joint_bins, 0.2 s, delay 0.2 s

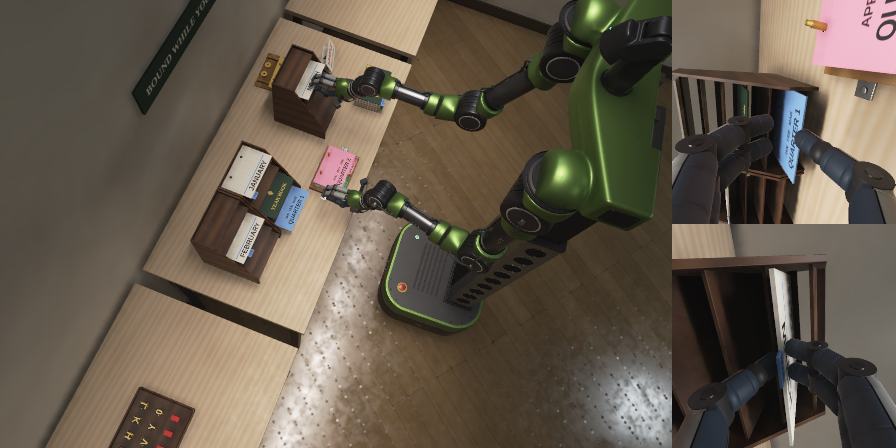R joints 2 14 76 0 -55 0, 754 -240 206, 97 -3 -25, 25 -1 97, 2, tips 0 -9 146, 12 9 147, -12 10 147. L joints -17 -7 93 -6 -62 16, 573 116 121, 90 -4 -43, -43 1 -90, 18, tips 0 18 145, 12 -17 146, -12 -17 146. Torso joints 816. Base. Camera 434 808 1723, 5 -35 -94, -94 -32 7

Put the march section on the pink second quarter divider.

128 109 145 128 143 128 0 128 139 122 128 121 124 128 122 125 153 135 125 139 124 101 37 128 128 128 128 128 128 128 128 128 128 128 128 128
